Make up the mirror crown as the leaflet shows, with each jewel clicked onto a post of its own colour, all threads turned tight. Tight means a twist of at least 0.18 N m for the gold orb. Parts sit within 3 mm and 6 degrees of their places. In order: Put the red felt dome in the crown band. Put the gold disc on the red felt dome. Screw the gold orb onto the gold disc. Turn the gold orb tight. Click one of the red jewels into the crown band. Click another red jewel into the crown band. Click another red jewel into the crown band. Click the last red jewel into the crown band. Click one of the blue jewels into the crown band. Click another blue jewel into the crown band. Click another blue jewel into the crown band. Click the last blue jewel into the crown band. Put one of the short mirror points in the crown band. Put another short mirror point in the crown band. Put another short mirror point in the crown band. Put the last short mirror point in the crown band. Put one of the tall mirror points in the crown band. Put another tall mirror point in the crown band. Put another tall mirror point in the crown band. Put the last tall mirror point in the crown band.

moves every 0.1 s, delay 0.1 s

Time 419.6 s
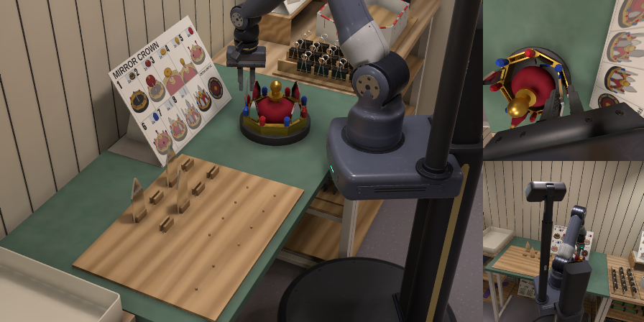C536 R502747686500600501400500507020e545625650

R500487499
R498477497
R495469493
R489468483500502500500
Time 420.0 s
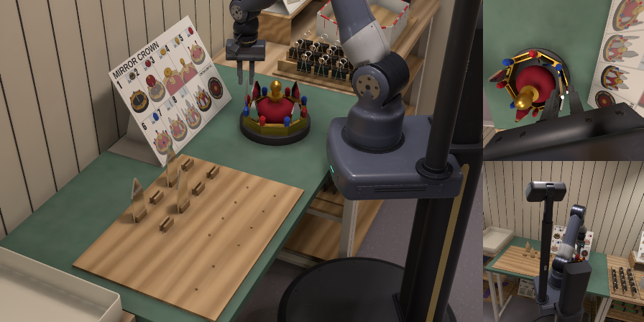C536 R501738685500600501400500507020e549621645

R483473472500504500504
R476484463500505500500
R472494457500507500500
R471499455499508500500
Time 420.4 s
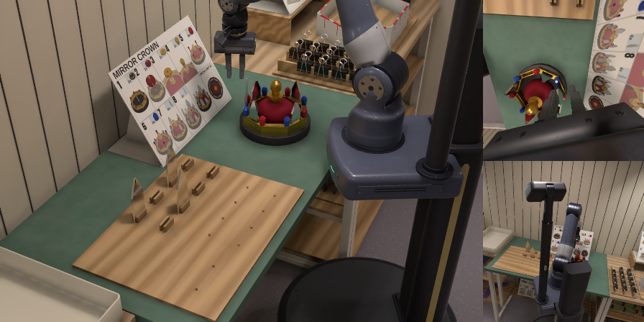C536 R492730672500600501401500513024e550619638

R471500456499508500500
R471501456500507500500
R471501455500507501500
R471500455499507501500
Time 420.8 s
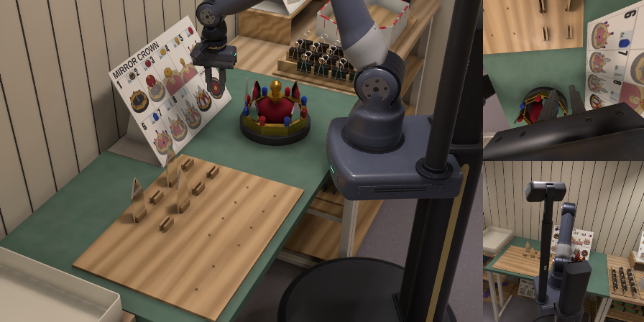C536 R479731652500600501403500525024e544620631

R470500455499507500500
R470500456500507500500
R471500457500507501500
R471501456500507501500
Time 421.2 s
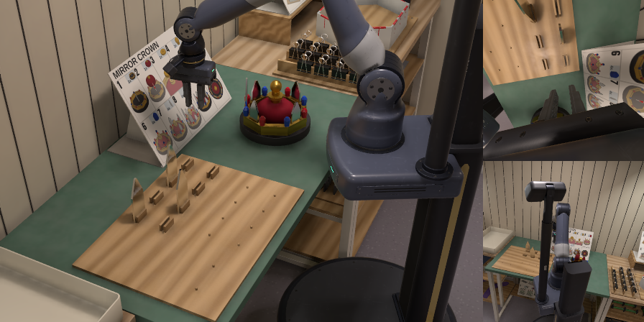C536 R464731630500600501407499536024e534625622

R472503457499507500500
R475509462499506500500
R480514469500504501500
R489516482500502501500
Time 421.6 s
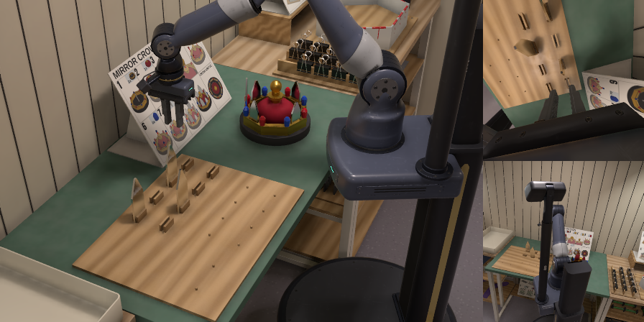C536 R453734615500600501410500544024e527630616

R496516494
R500514499
R501510500
R501505501
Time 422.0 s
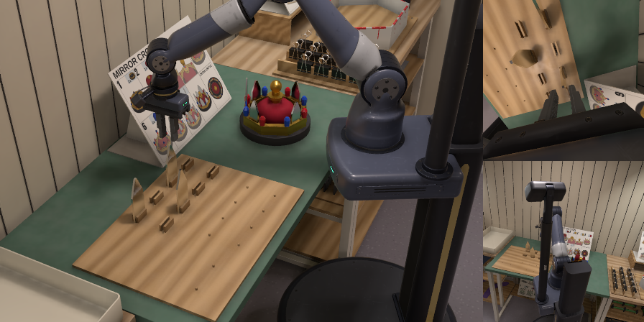C536 R451741611500600501411499545024e522634614

hold
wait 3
R501500500
hold
hold
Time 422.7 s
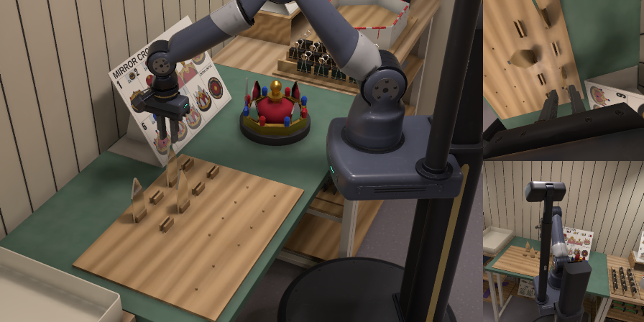C536 R451742611500600501411499545024e521635614

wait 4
R501503501
R501508500
R500515500
R500519500
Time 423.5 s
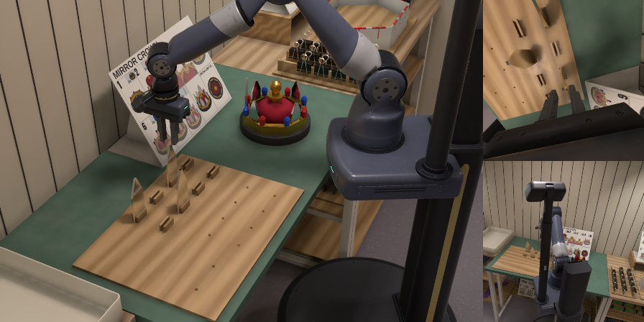C536 R451744611500600501411499545024e520635614

R501520501
R501518501
R501514500
R501509500
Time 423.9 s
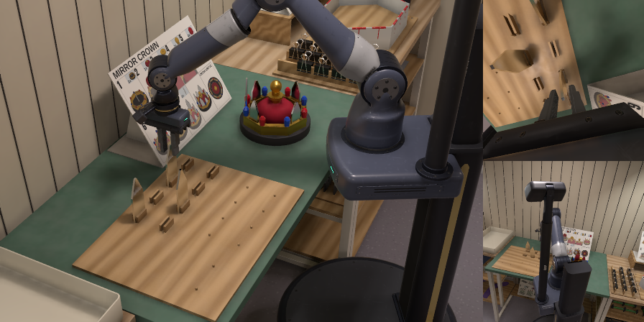C536 R451752611500600501411499545024e516640613

R501504500500499500500
R501500501
hold
R501499501500500500476
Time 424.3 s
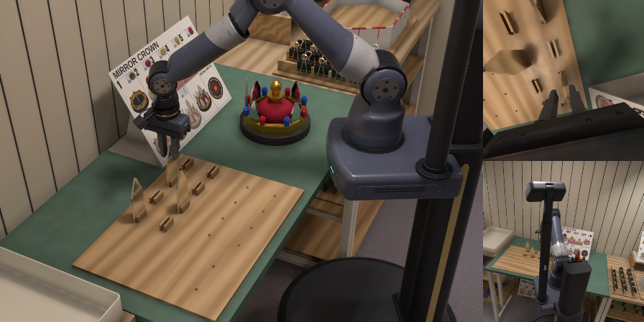C536 R451755611500600501410499544024e515641613

hold
hold
R501499500
hold
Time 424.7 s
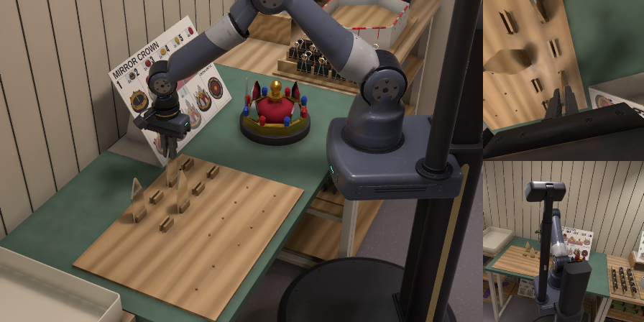C536 R451755611500600501410500544005e515641613

hold
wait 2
R501493501
R501486501
R502477502
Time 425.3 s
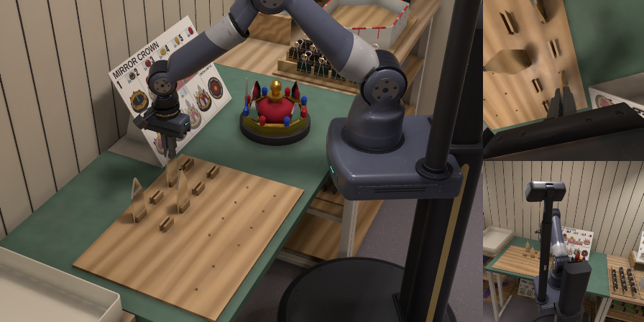C536 R451754611500600501410500544004e516640613

R505471506500501500500
R514467517500505500500
R522468528500509500500
R528472535500512500500
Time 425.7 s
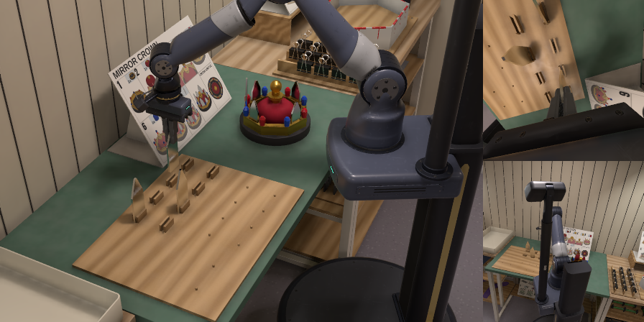C536 R453742615500600501412499547004e522633615

R531477539500514500500
R532479541500515500500
R532480541500516500500
R532480541500516500500
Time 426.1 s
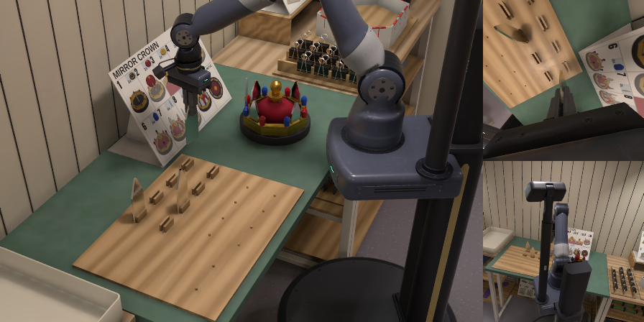C536 R466731631499600501423499564004e536623622

R532480541500515499500
R532480541500514499500
R531480540500514500500
R532479541501515500500
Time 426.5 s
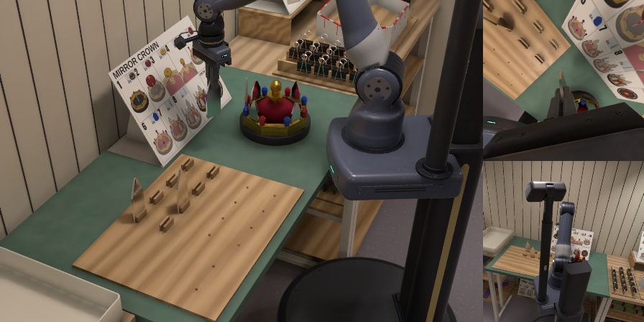C536 R480723649499600500440500580004e548617628

R532480541501515499500
R531481541500514499500
R532482542500515500500
R532486543500515500500
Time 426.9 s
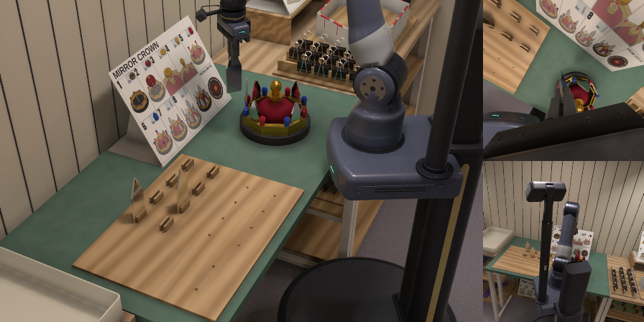C536 R496713669499600500462500593004e562613631

R532494542500515499500
R532503543501515499500
R532512542501515500500
R531521540501515500500
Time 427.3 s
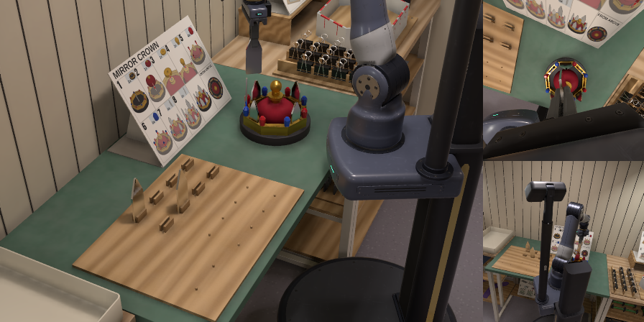C536 R511712688500600500485500599004e565614637

R528527537500515500500
R523531531500512500500
R518534525501507500500
R511530515501503499500
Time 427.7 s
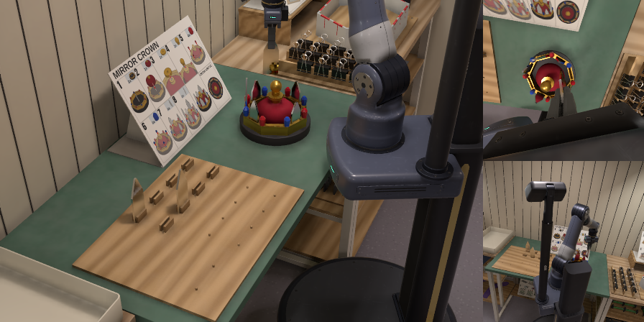C536 R523724703499600500505500600004e563617648

R505522506
R502516501
R501512500
R500506500
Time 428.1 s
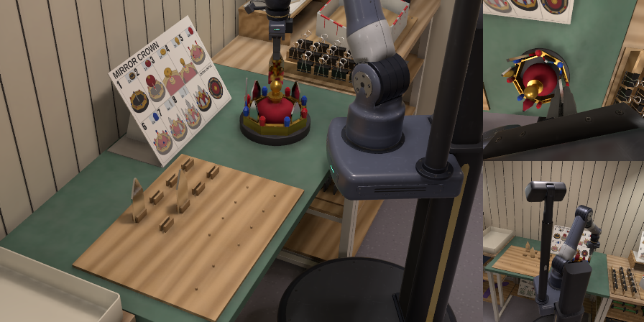C536 R525734706500600500506500600004e560620652

hold
hold
R500499499
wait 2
R500500499
hold
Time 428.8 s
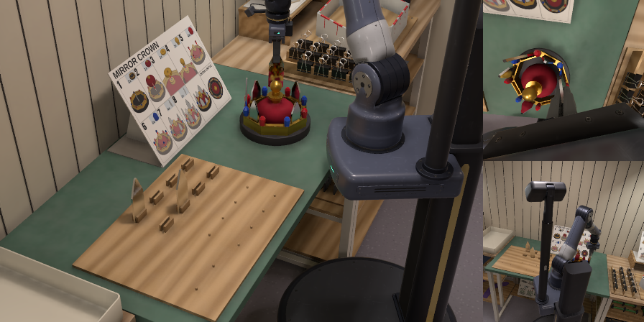C536 R525735706500600500506500600004e560620653

hold
R500499499
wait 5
R501503500
R502506500500501500500
R502508500
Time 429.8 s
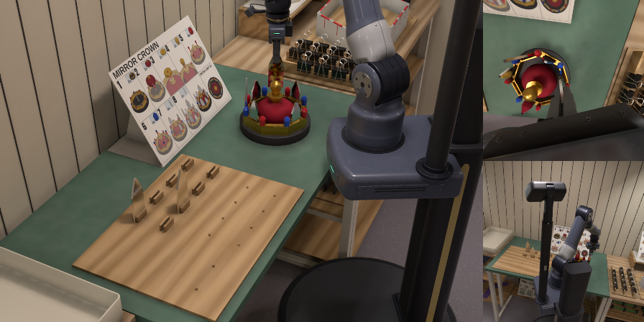C536 R525735706500600501506499600004e560620653

R501509500
R501510500
R501510499
R500510499
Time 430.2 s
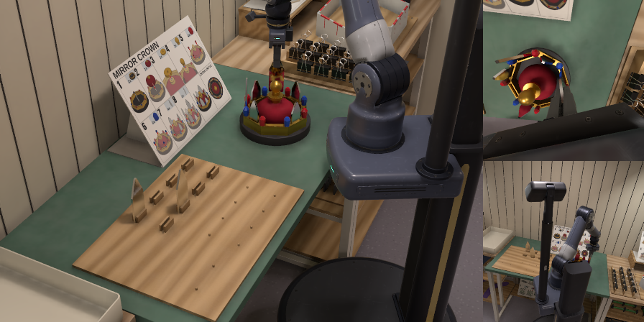C536 R525740706500600500507500600004e558622655

R500510499
R500510500
R500511500
R501510500
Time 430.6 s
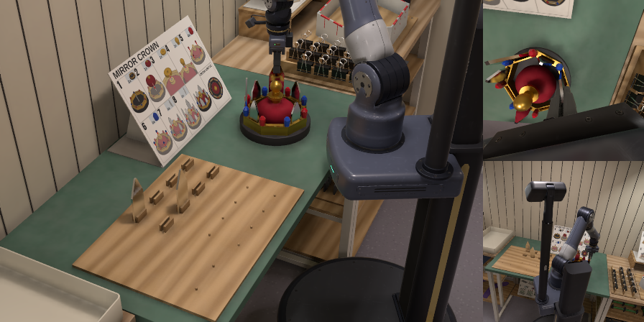C536 R525744706500600501507499600004e557623657

R501507500
R500504499
R500501499
hold
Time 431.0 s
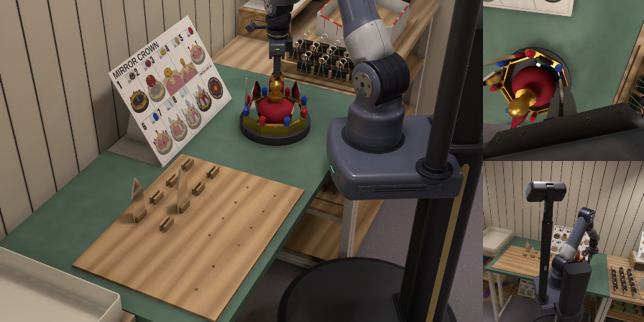C536 R525747706500600501507499600004e556625659

R500501499500500501500
hold
hold
R500501500500500500516
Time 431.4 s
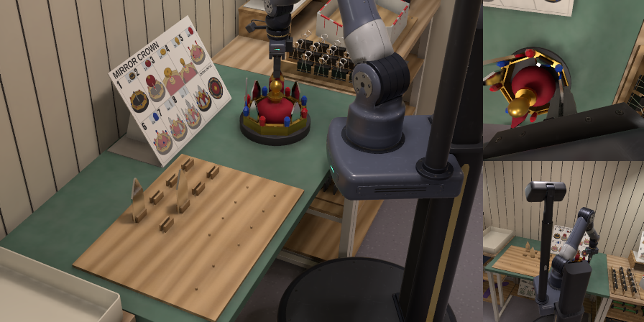C536 R525747706500600501507499600004e556625659

hold
hold
hold
hold
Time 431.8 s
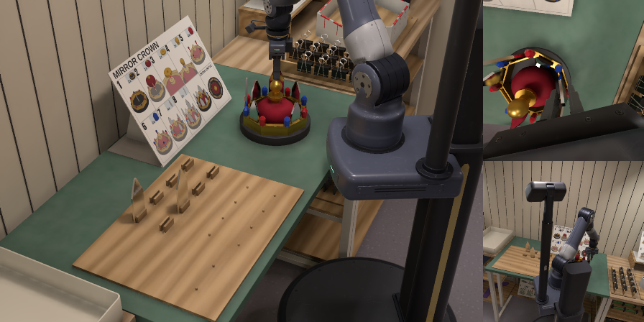C536 R525747706500600501507499600020e556625659

hold
R500494499
R500487499
R499475498
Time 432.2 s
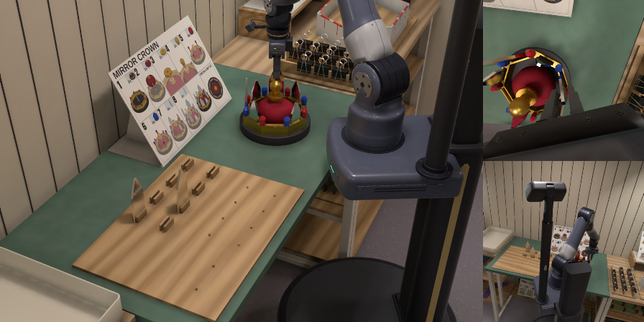C536 R525746706500600501507499600020e556624659

R497465495
R493462485500498500500
R488466474500495500504
R481477464500490500500
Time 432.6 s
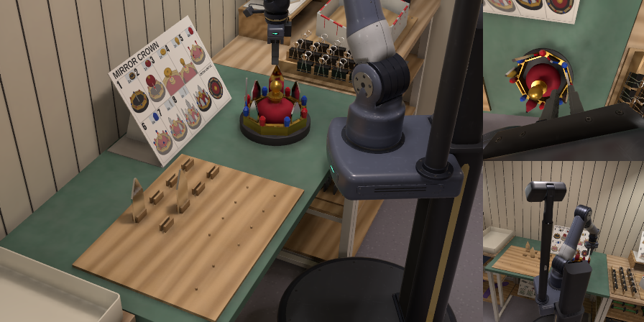C536 R522730700500600501503499600023e562617647

R477489456499487500500
R476498453499486500500
R475501452500485500500
R475502451500485500500
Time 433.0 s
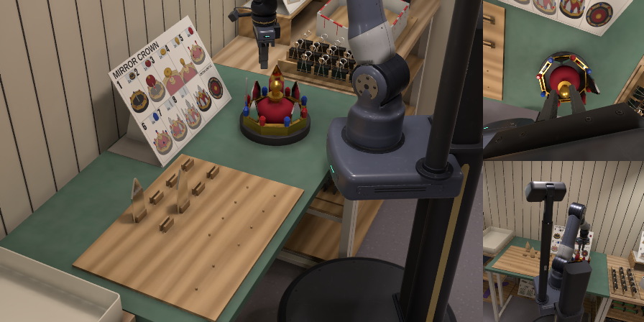C536 R511727679500600501482499598024e561615636

R475502451499486500500
R475502452499487500500
R475502452499487501500
R475502452500487501500
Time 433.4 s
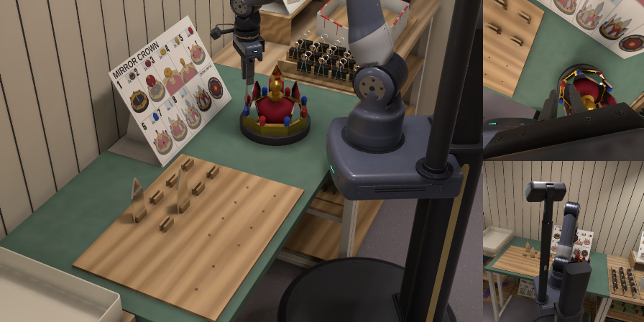C536 R501728661500600501464499593024e558614631

R475502452500487500500
R474502452499486500500
R474503452499486500500
R474502452499487500500
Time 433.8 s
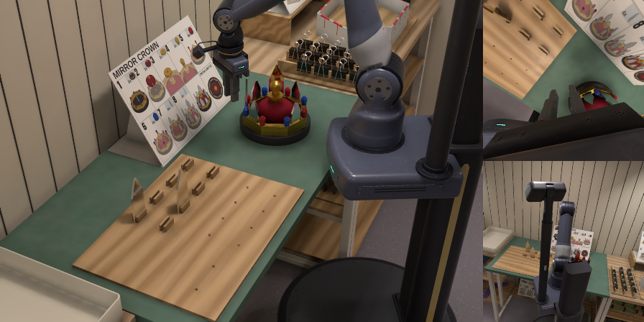C536 R488729637500600501444499583024e552616623

R475502452499487500500
R475502452499486501500
R474502452499486501500
R474502453500486500500
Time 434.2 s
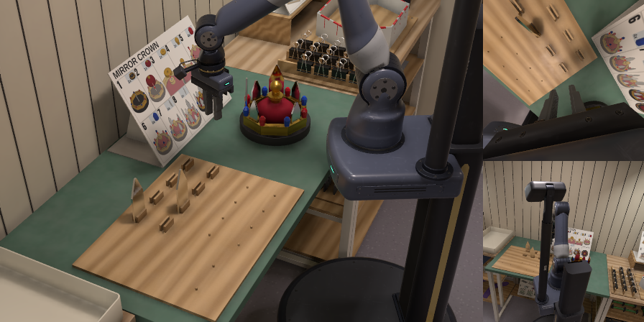C536 R478730618500600501430499571024e546618618

R474503452500485500500
R475503452499485500500
R476504453499486500500
R478510459499489501500
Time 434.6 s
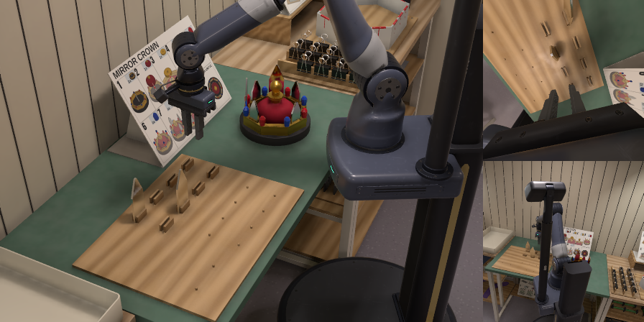C536 R467731597500600501416500554024e537623609

R482516467499492501500
R489517480
R496516492500499500500
R500513498
